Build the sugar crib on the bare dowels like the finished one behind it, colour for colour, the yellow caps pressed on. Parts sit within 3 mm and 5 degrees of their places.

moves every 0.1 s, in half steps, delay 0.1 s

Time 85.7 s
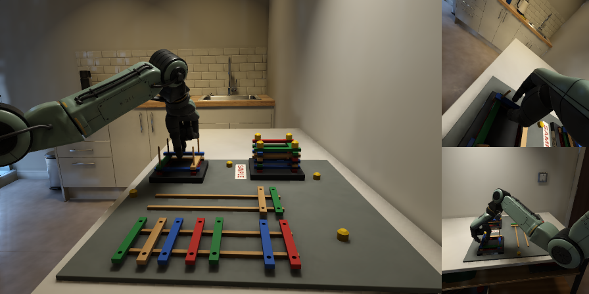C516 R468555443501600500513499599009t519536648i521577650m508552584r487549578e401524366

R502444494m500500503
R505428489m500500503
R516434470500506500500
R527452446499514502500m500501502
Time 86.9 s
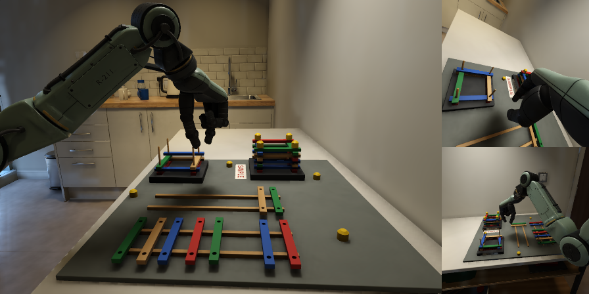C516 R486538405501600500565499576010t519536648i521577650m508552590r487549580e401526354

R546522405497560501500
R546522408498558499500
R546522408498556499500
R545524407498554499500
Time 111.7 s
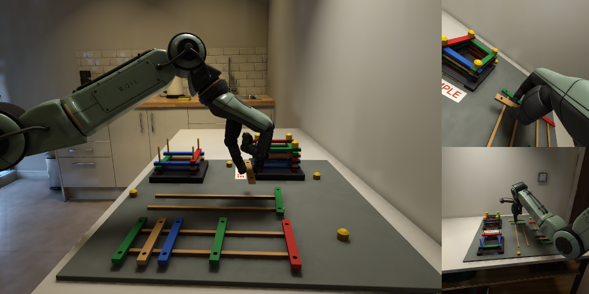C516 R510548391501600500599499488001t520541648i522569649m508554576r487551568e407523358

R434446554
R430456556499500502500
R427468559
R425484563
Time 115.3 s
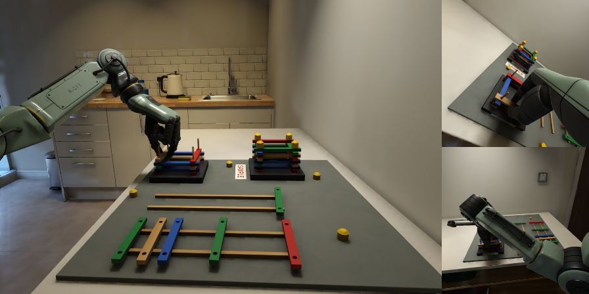C516 R458553435500600499599500486001t521541648i522569650m508554576r487552567e383528369

hold
R500500500t501507498i501492497
Rt500502499i500497499
Rt500499500i500501500
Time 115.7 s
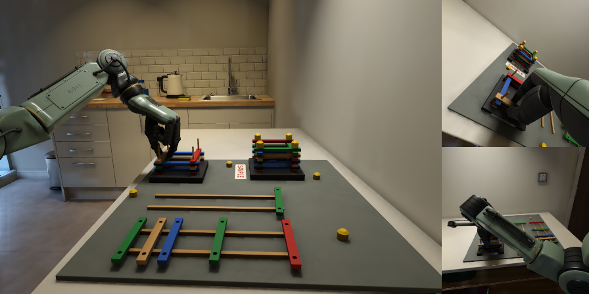C516 R458554435500600499599500486002t521541648i522569650m508554576r487552567e383529369

R500498500
Ri500501500
Rt501499500i500501500
Rt501497500i500503500
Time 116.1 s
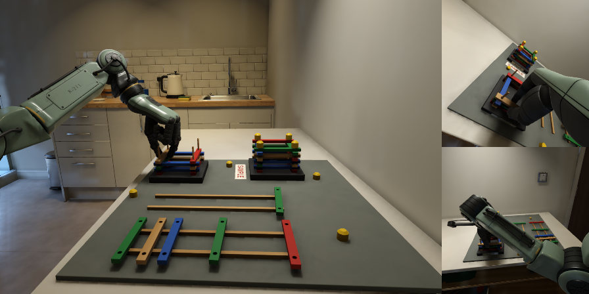C516 R458553435500600499599500486004t521540648i522571650m508554576r487552567e383528369

Rt500496500i499504500
Ri499504500m500500502r500499502
Rt499499500m500498505r500497507
Ri500502500m500499509r500497509
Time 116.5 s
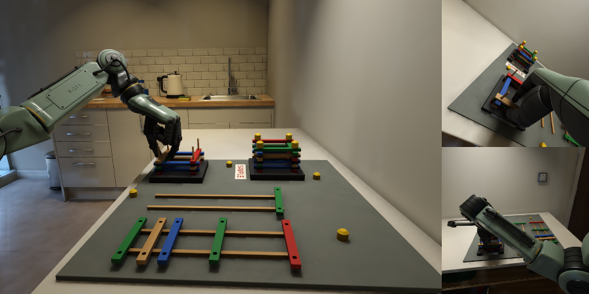C516 R458553435500600499599500486010t521536648i521575650m508554577r487551568e383528369

Rm500500506r500498508
R500498500m500500503r500500506
R500488500m500500503
R500472500t499499500r500500502
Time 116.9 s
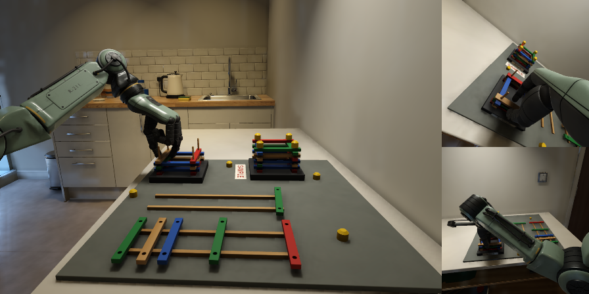C516 R458553435500600499599500486010t520536648i521577650m508553584r487548578e383528369

R505450496m500500503
R511436491m499500503
R526442479
R544456467
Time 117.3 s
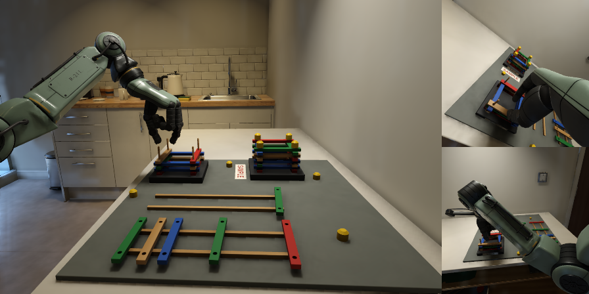C516 R459542433500600499599500486010t520535648i521577650m508552588r487548579e385527372

R562476455m500500501
R575492445500502500500
R579498442
R579500442
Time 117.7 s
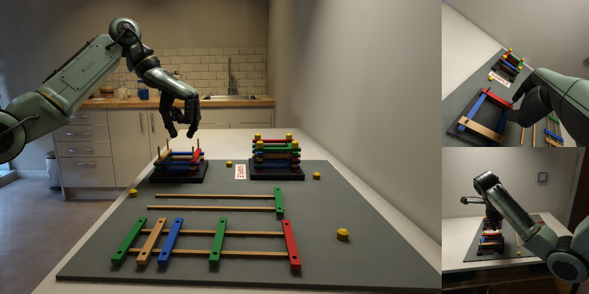C516 R474537423499600499599500486010t520535648i521577650m508552590r487548579e392525371

R579504442501502498500
R580506441
R579512442499502497500
R579518442499504497500
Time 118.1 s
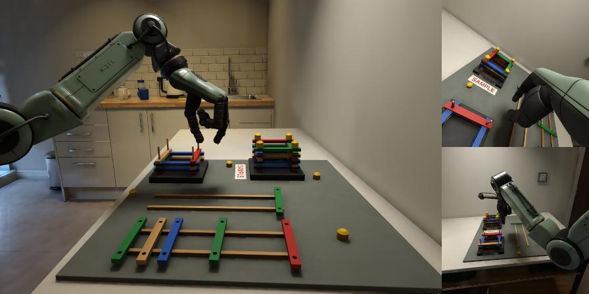C516 R492538410500600500599500485010t520535648i521577650m508552590r487548579e400524367

R577524444
R576528446501502498500
R575530445
R574530446
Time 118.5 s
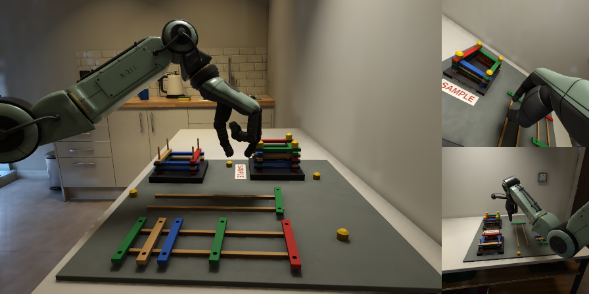C516 R509544397499600500599501483010t519535648i521577650m508552590r487548579e408521363

R571528450
R563530454501502498500
R549530464
R533530477
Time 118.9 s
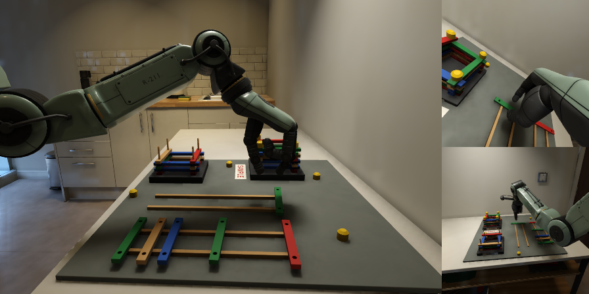C516 R523549387499600500598501482010t519535648i521577650m508552590r487548579e416518359

R517526490
R504520498
hold
hold
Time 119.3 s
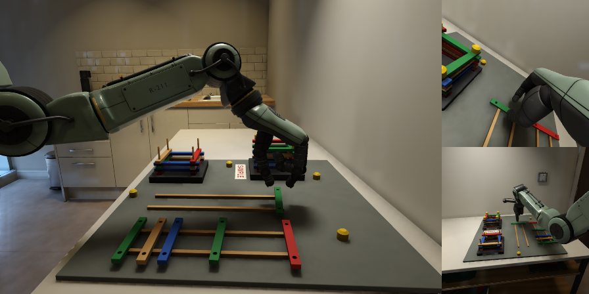C516 R527555384500600500598501482010t519535648i521577650m508552590r487548579e417517358

R500500500
hold
R500504500i500499500
R497516501i499500500
R497528501t500503500i500497499m500500499
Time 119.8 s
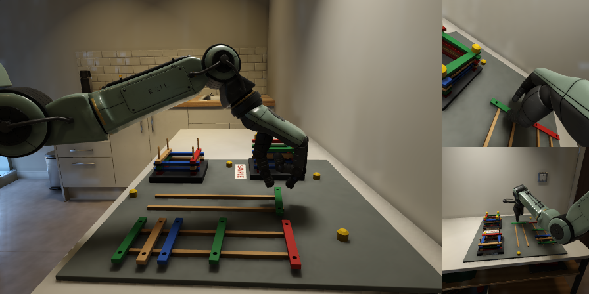C516 R527556384500600500598500482010t519535648i521577650m508552590r487548579e417517358

R500532500t500500501i500499500m500501500
R500530500t500502501i500498501m500500501
R500522500t500503499i500497499m500500499
R500514500t500501500i500499500m500499500
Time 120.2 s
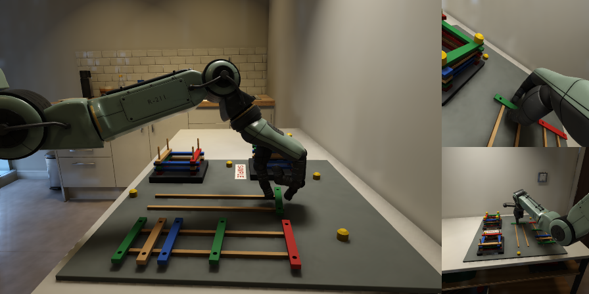C516 R527562384500600500598500482009t519536649i521576650m508553589r487548579e416518358

R500506500t500501500m500500501
Rm500500501
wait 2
Rt500502500i500498500
Rt500505500i501495500
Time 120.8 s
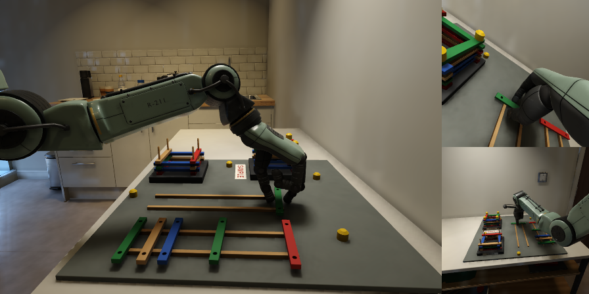C516 R527564384500600500598500482006t520538649i521575650m508552590r487548579e416518357

Rt500505500
Rt500505500i501495500
Rt500503499i500497499m500500499
Rt501507497i501492497m500500497r500500497
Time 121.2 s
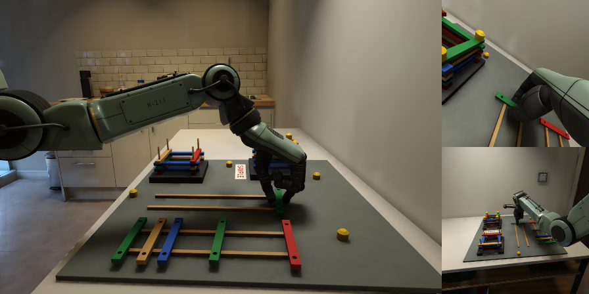C516 R527564384500600500598500482001t520541649i522571651m508552590r487548579e416518357

Rt501512495i502488495m500499496r500500496
Rm500500496
Rt501512496m500500496r500500497
Rm500500496r500500497
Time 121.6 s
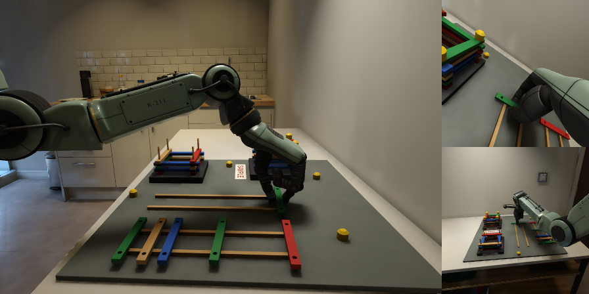C516 R527564384500600500598500482000t519542648i522570650m508552586r487548576e416518357

R500498500t502512497m500500496r500500497
R500488500m500500496r500501497
R499472502m500500496r500501497
R490446510500494500500
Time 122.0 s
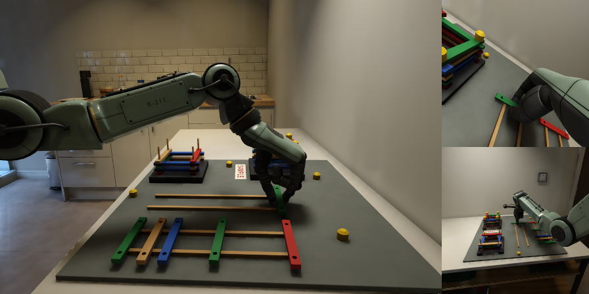C516 R527563384500600500598500482000t519542648i522570650m508552581r487549572e416518357

R479428520500488500500m500501497r500501497
R467422531500474500500
R459424542499460502500
R452432549499452502500m500501498r500502499
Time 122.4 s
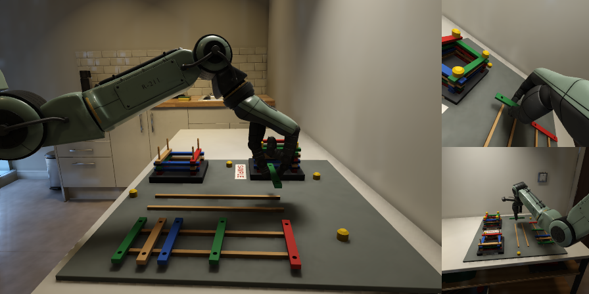C516 R523549388501600500600499493000t519543648i522570650m508553577r487550569e415519358

R444444556499446502500
R438462562499440502500
R433478566500436500500
R433492566502436501500
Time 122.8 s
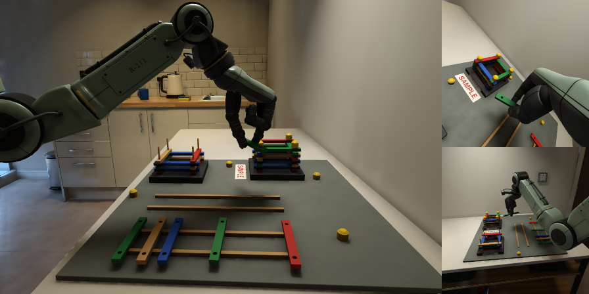C516 R511536400501600499595499532001t519543648i522570650m508554575r487552568e413520359

R436498565501438503500
R435500567501438503500
R432502567502438501500
R431502569502438501500
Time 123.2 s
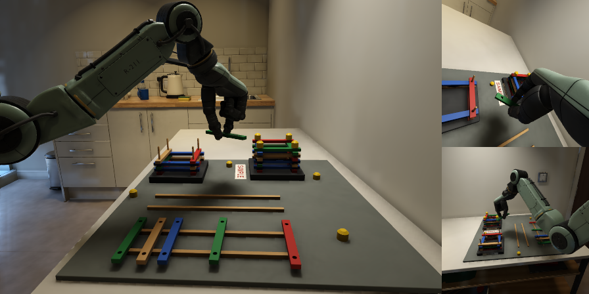C516 R496535415501600499569500572001t519543648i522570650m508554575r487552568e410521360

R430500570501442503500
R431500569501448503500
R434502564502456501500
R443502558502466501500
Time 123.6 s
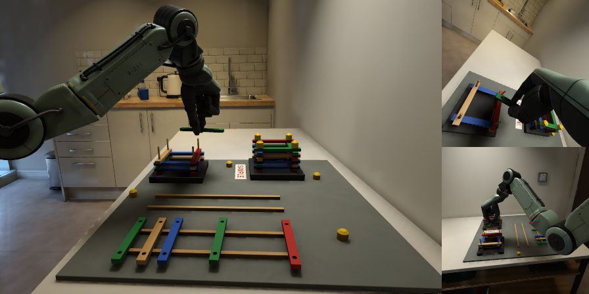C516 R481535430502600499532500595001t519543648i522570650m508554575r487552568e409520365

R450502551501478503500
R461504539500488500500t503512497
R471508528500496500500
R484510516
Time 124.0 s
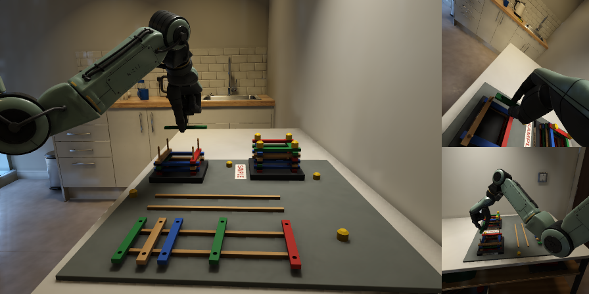C516 R470536441502600499514500599001t520543648i522570650m508554575r487552568e407520369

R494510505
R497508501502500501500
hold
hold
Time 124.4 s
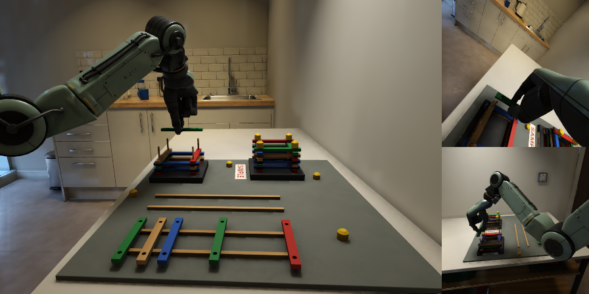C516 R468538443501600500514500599001t520543649i522570650m508554575r487552568e405521369

hold
R501512498500498500500
R501524498
R501524498500498500500
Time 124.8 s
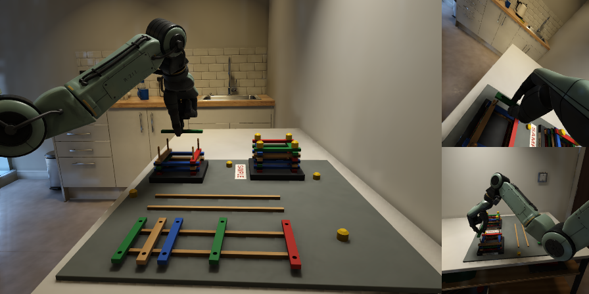C516 R468540443501600500513500599001t520543649i522570650m508554575r487552568e405521369

R501518498
R500514500
R500512500501500498500
hold
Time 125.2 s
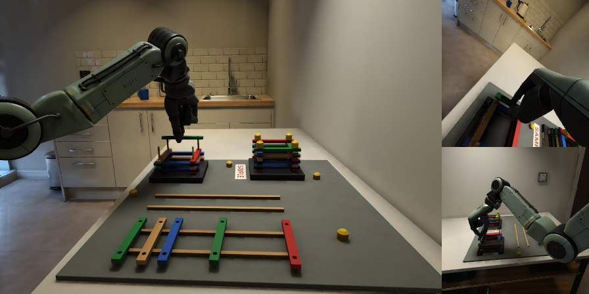C516 R468544443501600500512500599001t520543649i522570650m508554575r487552568e404522368

hold
hold
hold
R500508500
R500516500
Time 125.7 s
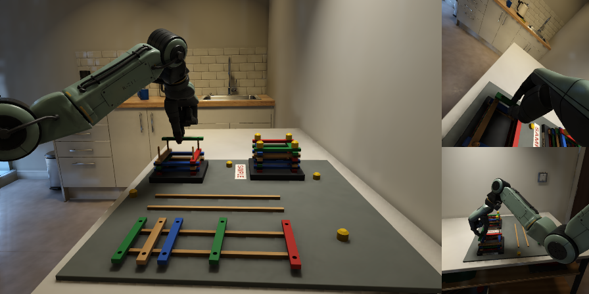C516 R468544443502600500512499599001t520543649i522570650m508554575r487552568e404522368

R500524500
R500528500
R500524500
R500516500
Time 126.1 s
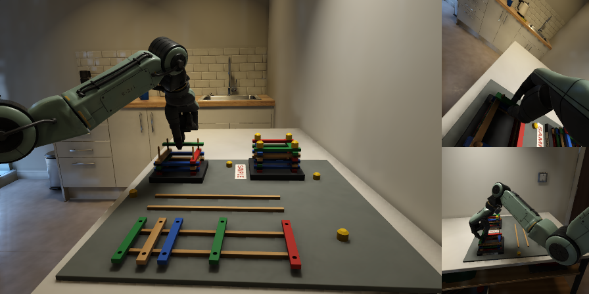C516 R468549443502600500512500599001t520543649i522570650m508554575r487552568e402523367

hold
hold
hold
Rt501506498i500494498
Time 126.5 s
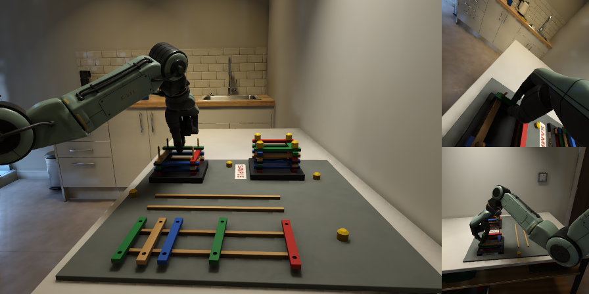C516 R468551443502600500512499599001t520543649i522570650m508554575r487552568e402523366

Rt500501500i500499500
Rt500499500i500501500
hold
Rt500499500i500501500
hold
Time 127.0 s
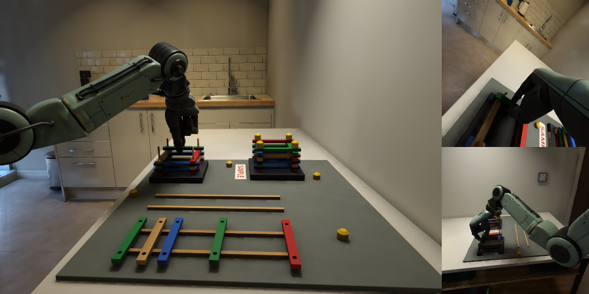C516 R468551443502600500512499599003t520541649i522572650m508554575r487552568e402523366

Rt501496500i500504500
hold
Rt500496500m500500502r500499503
Ri499501500m500498508r500498506
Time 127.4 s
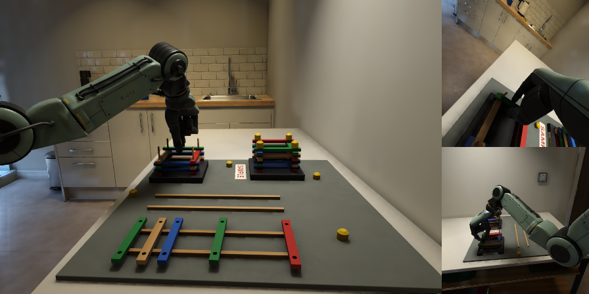C516 R468551443502600500512499599008t520538649i522575650m508554575r487552568e402523366

Rm500498509r500499506
Rm500500506r500499506
R500492500m500501505r500499506
R500480500m500500503r500498505
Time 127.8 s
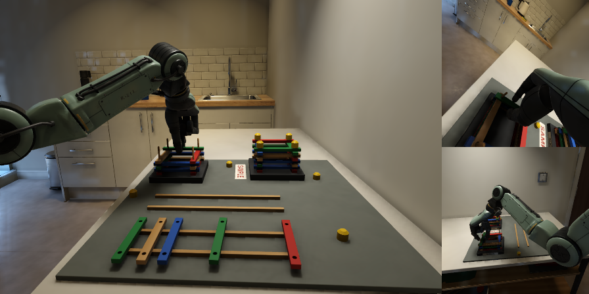C516 R468551443502600500512499599009t520536649i521577650m508552584r487550574e402523366

R499462494m500500503
R500442486m500500503
R499442466499506502500
R500458440499518502500
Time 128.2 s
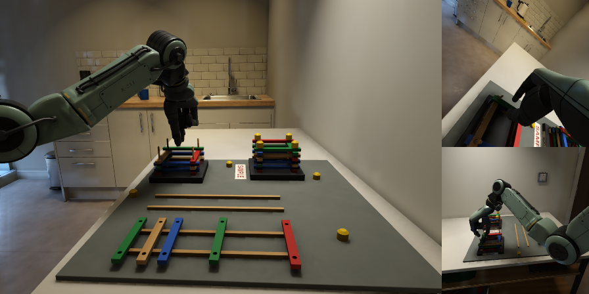C516 R468545442502600500512499599009t520536649i521577650m508553587r487548579e403522367

R501478421500530500500
R501492406500542500500
R499500400499550502500
R500502398499556502500
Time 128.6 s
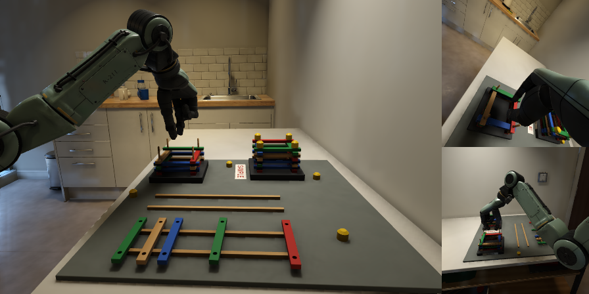C516 R468537425502600500533499594010t520536649i521577650m508553589r487548579e398526359

R500504398499560502500
R502508399499562502500
R500512401499562502500
R500518401497564501500
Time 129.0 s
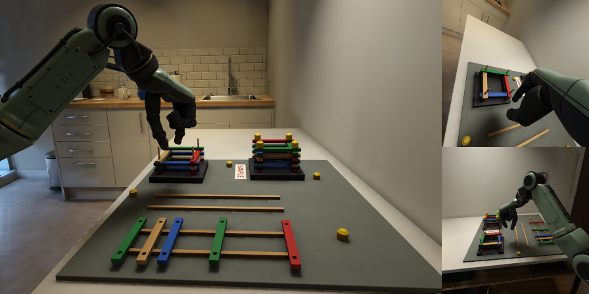C516 R468538403501600501571499570010t520536649i521577650m508553589r487548579e386532350

R500524401497564501500
R501528403497562501500
R502530402497558501500
R500530401498552499500
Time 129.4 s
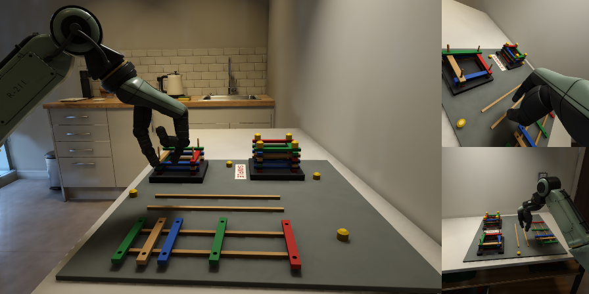C516 R468542381500600500596500530010t520536649i521577650m508553589r487548579e374534344

R500530405498544499500
R499530410497536501500
R502530423497524501500
R501532442498512499500
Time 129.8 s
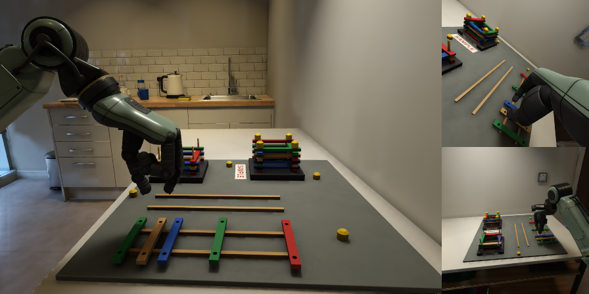C516 R468548363500600501600500499010t520536649i521577650m508553589r487548579e365535340

R501530464
R500526483
R501516496
hold
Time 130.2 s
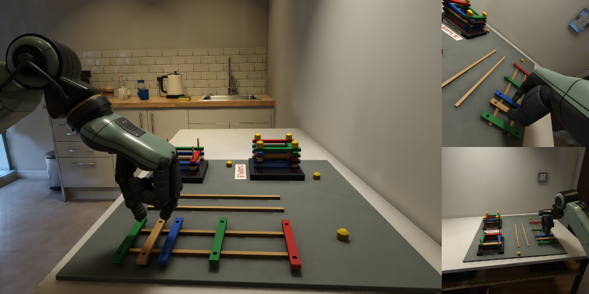C516 R468554351500600501600500490010t520536649i521577650m508553589r487548579e360535339

hold
hold
R497516501t500501500
R496530502t500505499i500497499
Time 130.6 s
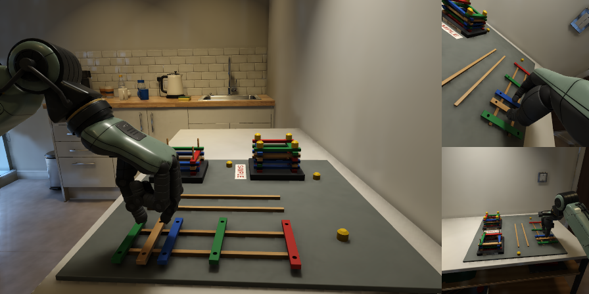C516 R468556351500600500600500491010t520536649i521577650m508553589r487548579e360535339

R499534502t500502500i500499500
R500530500t500502500i500499500
R500522500t500505499i501495499m500500498r500500498
R500514500t500499500i500500501m500500501r500500501
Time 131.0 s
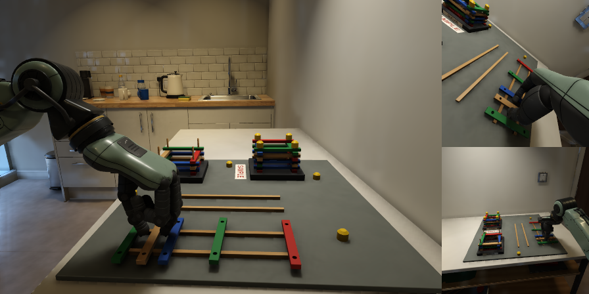C516 R468562352500600500600500491006t520539649i521575650m508553589r487548579e357535339

Rt499498500i499500500r500500501
R500502500i499502501
hold
hold
